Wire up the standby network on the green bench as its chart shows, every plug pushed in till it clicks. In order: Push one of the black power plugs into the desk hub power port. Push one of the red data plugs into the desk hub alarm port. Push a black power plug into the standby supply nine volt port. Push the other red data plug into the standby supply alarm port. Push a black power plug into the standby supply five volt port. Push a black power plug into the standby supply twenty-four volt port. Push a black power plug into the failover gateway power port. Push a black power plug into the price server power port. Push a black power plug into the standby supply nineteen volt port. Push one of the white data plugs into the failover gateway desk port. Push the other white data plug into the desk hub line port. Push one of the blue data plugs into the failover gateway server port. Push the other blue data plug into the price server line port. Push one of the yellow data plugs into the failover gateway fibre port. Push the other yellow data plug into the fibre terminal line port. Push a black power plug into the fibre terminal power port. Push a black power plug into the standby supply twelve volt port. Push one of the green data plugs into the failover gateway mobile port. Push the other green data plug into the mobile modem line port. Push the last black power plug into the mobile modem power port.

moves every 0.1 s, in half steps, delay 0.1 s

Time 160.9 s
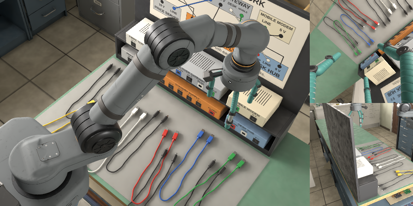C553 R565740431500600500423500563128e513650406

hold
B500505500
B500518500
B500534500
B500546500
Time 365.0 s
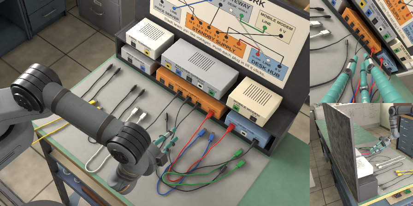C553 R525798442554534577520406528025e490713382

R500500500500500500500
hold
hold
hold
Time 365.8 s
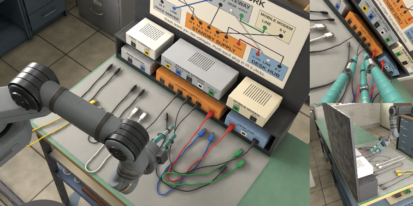C553 R524797444548534581518406529025e491713383

R497496521500464500500
R495496520500464500500
R496498518500464500500
R497502516498464499500
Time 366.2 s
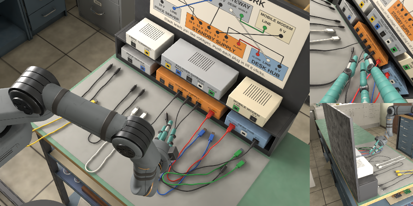C553 R523797449526534590510406532025e494713386

R498504514498466499500
R496508514500470500500
R497522512500482500500
R499534511
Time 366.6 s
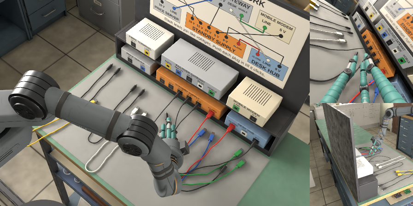C553 R522798453500534594500406534025e497720390

R501526507501500498500
R503512503
hold
hold
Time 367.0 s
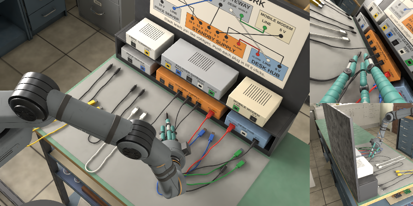C553 R522802454499534594499406534025e496725391

hold
R499500511500500500503
R500500520
R498502523
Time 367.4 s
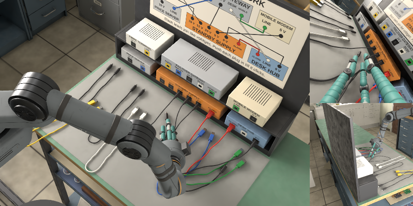C553 R522802455499534594499406534028e496725393

R499502522
R502500521
R501500522
R501500522
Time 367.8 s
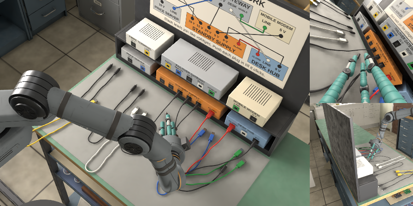C553 R522803460499534594499406534028e497724396

R501500522
R499500522
R499502522
R502504521
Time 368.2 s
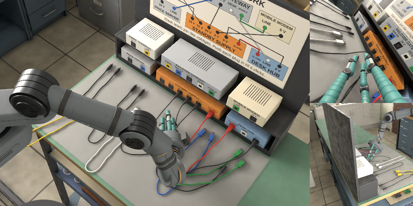C553 R522803465499534594500406534028e497724400

R500508520
R500514515
R499518511
R501520507
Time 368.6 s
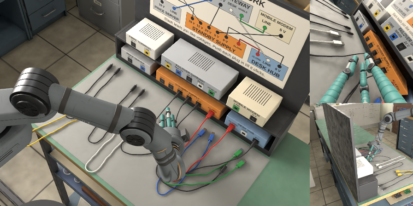C553 R522804468499534594500406534028e497726402

R500520504
R501518503
R500516500498500499472
R500516500
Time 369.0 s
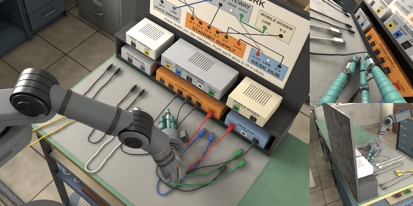C553 R522808469499533594500406533028e495732403

hold
hold
hold
R502508501
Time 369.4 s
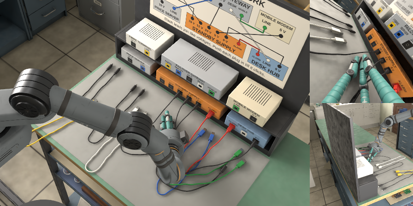C553 R522809469499533594500406533015e495732403

R502500501
R502480501
R502456501
R498446499
